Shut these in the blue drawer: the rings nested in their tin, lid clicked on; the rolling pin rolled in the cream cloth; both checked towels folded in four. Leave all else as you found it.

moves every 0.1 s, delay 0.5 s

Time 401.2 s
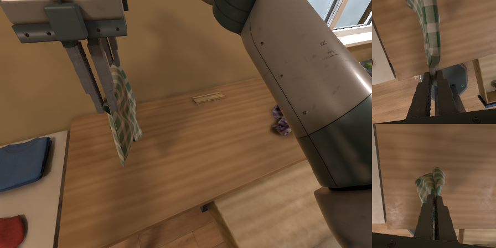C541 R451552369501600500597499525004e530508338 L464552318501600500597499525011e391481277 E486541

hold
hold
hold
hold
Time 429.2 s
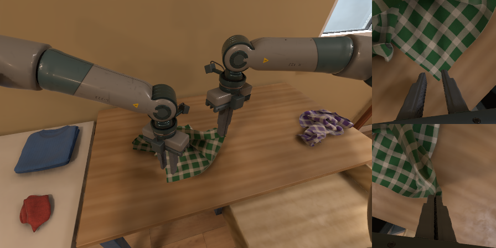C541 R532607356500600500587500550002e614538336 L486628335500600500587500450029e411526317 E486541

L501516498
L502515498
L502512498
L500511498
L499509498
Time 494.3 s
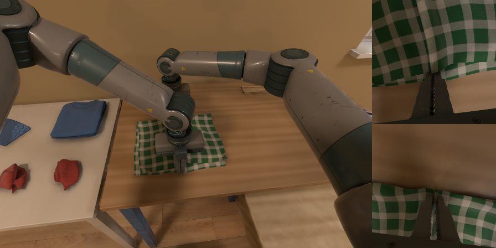C546 R488635383500600500599500512009e565558347 L496636325500600501599500511003e423528331 E494546

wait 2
R502499499 L500498499
R502494499 L500493499e497496499
R501486499 L500485499e497490497
R501479499 L500478499e496485495
R500474499501501500500 L500473498e495483494
R501472499 L500472498e494482493
R500471499 L500472498
R500472499500500500500 L500473499
R500476499 L500476499499500500500
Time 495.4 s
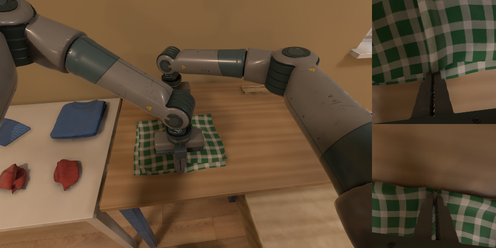C546 R488633382500600499599500512005e565557346 L496634324500600500599500512003e422526330 E494546

R500480499 L500481499
hold
R500494499 L500494499
hold
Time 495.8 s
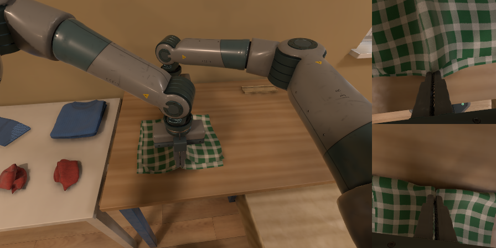C546 R489623382500600500599500511004e566550346 L496624324500600501599500512003e420518327 E494546

L500499499
hold
hold
hold
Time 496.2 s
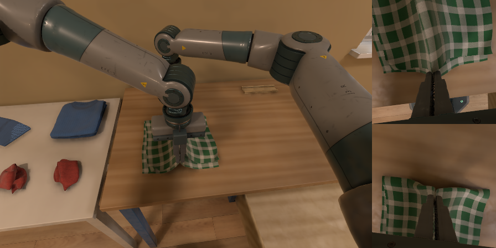C546 R489619382500600500599500511004e566548346 L496619324500600500599500512003e419516326 E494546

hold
R501499499
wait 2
R500498499 L500498499
R500496499 L500496499
R500493499 L500493499
R500490498 L500490499
R500487499 L500487499
R500483499 L500484499
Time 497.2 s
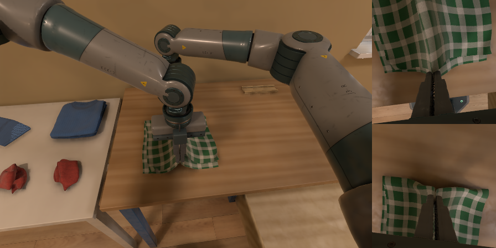C546 R489619382500600500599500511004e566548346 L496619324500600500599500511003e419516326 E494546

R500479499 L500480499
R500476499 L500477499
R500475499e496486499 L500475499
R500474499e497484498 L500474499
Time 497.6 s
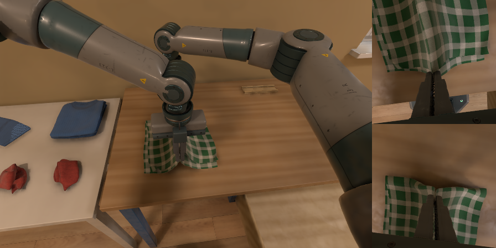C546 R489616382500600500599500511004e566546346 L496616324500600500599500511003e419514325 E494546

R500474500 L501474500
R501474500 L501474501
R501473502 L501473501500501500500
R502474502500501500500 L500474502
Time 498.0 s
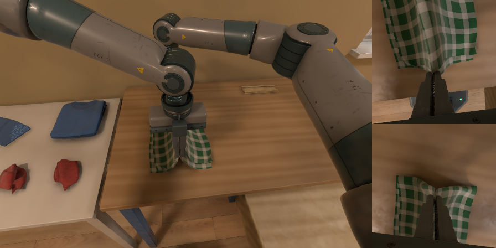C546 R489609382500600500599500511004e566542346 L496610324500600500599500511003e417511323 E494546

R504474503500503500500 L498474502500503500500
R507474504500505500500 L496474503500505500500
R510474505500507500500 L495475504500507500500
R512475506500509500500 L494475505500509500500
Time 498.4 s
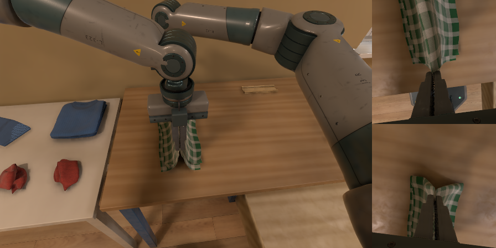C546 R489601383500600500599500511004e565537345 L496601325500600500599500511003e416507321 E494546

R514475509500510500500 L494476508500510500500e492495495
R516477511500510500500 L494477510500510500500
R517479513500511500500 L495479513500511500500
R518481515500511500500 L495482516500511501500
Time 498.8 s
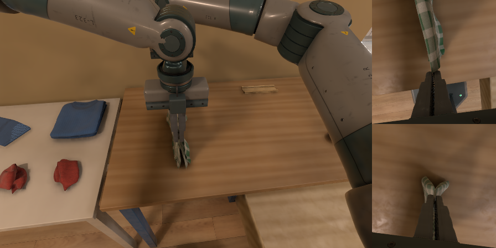C546 R491593384500600500600500506004e566533344 L495593326500600500600500507003e414504319 E494546

R519484516500512500500 L495484519500512500500
R520486517500512500500 L496487520500512500500
R521489518501512500500 L496489522500512500500
R521490519501512499500 L497491523501512500500
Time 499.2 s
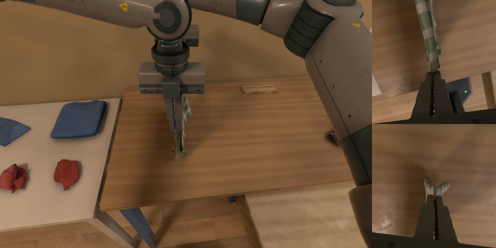C546 R495587387500600500600500497004e567530343 L494587329500600500600500497003e412502317 E494546

R521491519501512499500 L497492524501512500500
R521492518500512500500 L498493524501512500500
R520493516500511500500 L497493522500511500500
R519494514500511500500 L497494521500511500500
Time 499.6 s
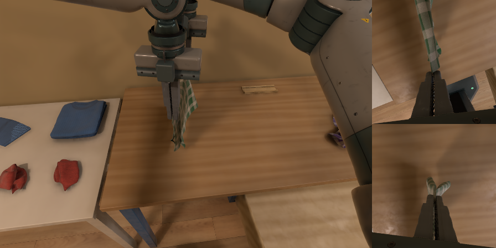C546 R502581394499600500598500482004e569527342 L492582336500600499598500482003e410504318 E494546

R516495511501510500500 L496495518501510500500
R514496508501510500500 L495496515501510500500
R512497504501509499500 L495497511501509500500
R510498501500508499500 L495497508500507500500
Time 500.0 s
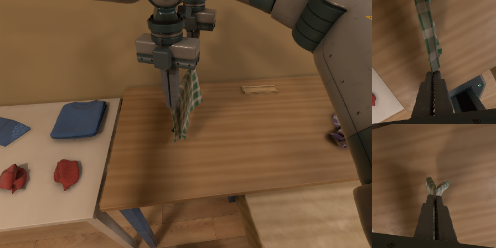C546 R508579399500600500595500470004e570526342 L491580343500600500595500470003e410506319 E494546

L496498504500505501500
hold
hold
hold
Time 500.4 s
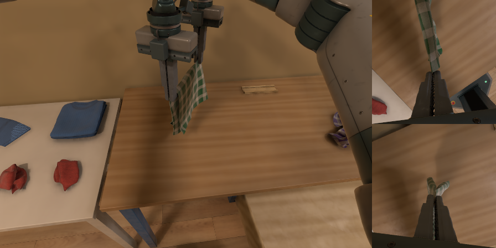C546 R514578403500600500591500458004e571526342 L490578350500600500591500458003e410508320 E494546

hold
hold
hold
hold
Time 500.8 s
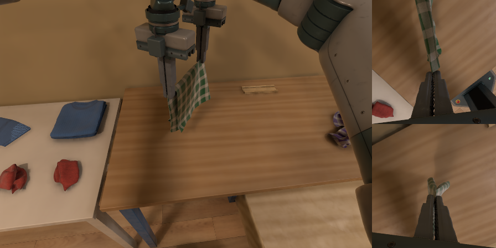C546 R515578403500600500589500454004e572526342 L489578351499600500589500455003e410509320 E494546

hold
hold
hold
hold
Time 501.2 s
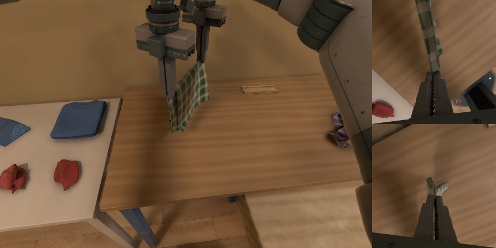C546 R515578403500600500589500454004e572526342 L489578351499600500589500454003e410509320 E494546

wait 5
B500500497
B500500489
B500500478
R502498499500500501500 B500500468
B500500459
B500500451
B500500443
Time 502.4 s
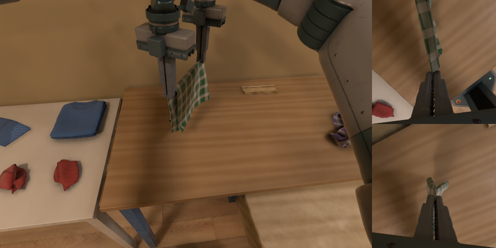C546 R515578403501600500589499454004e573526341 L489578351499600500589500455003e411509321 E494546

B500500436
B500500431
B500500426
R500499498 B500500422
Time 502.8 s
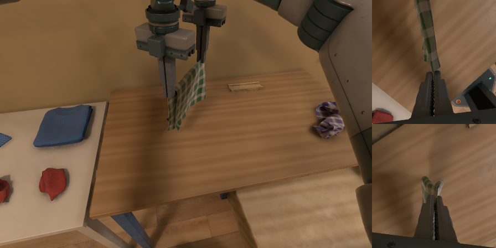C546 R515578403500600500589500455004e575526340 L489578351500600500589500454003e412509322 E494546

B500500420
B500500419
B500500419
B500500420
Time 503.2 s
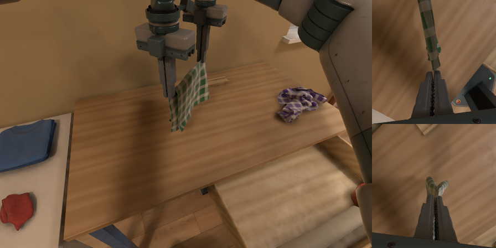C546 R515578403500600500589500455004e576526339 L489578351499600500589500454003e413509323 E494546

B500500423
B500500428
B500500433
B500500439
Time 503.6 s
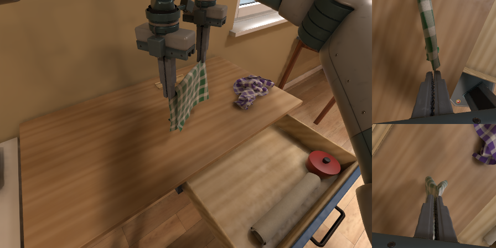C546 R515578403500600500589500455004e572526341 L489578351499600500589500454003e410509320 E494546

B500500446
B500500455
L499499499500500499500 B500500464
B500500473
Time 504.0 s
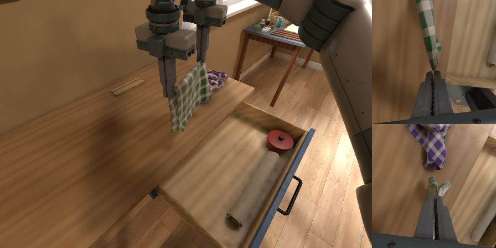C546 R515578403500600500589500455004e575526340 L489578351499600500589501454003e413509322 E494546

B500500482
B500500492
hold
hold
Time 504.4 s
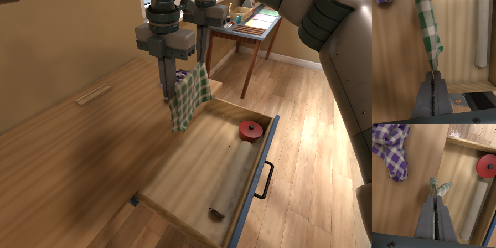C546 R515578403499600500589500455004e573526341 L489578351499600500589501454003e411509321 E494546

hold
hold
hold
hold
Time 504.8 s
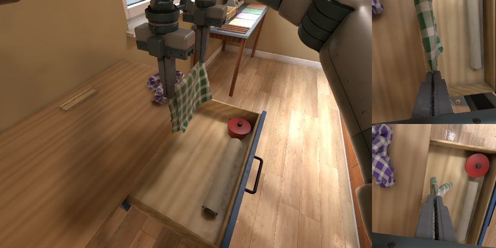C546 R515578403499600500589500455004e572526342 L489578351500600500589500455003e410509320 E494546

hold
hold
hold
hold
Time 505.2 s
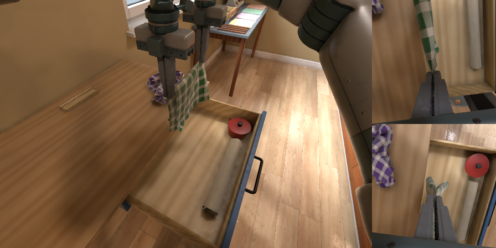C546 R515578403500600500589500455004e572526342 L489578351500600500589500455003e410509320 E494546

hold
hold
hold
hold
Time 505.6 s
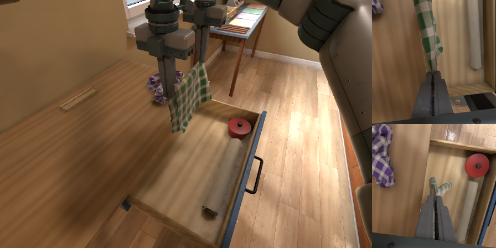C546 R515578403500600500589500455004e572526342 L489578351500600500589500455003e410509320 E494546

hold
hold
hold
hold
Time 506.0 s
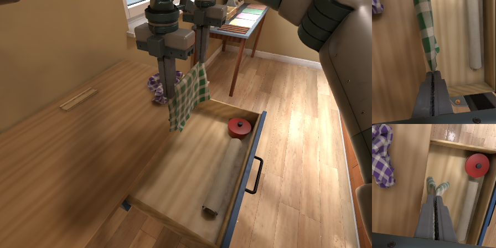C546 R515578403500600500589500455004e572526342 L489578351500600500589500455003e410509320 E494546

hold
hold
L500500499
R500500498500501500500 L500501499500501500500
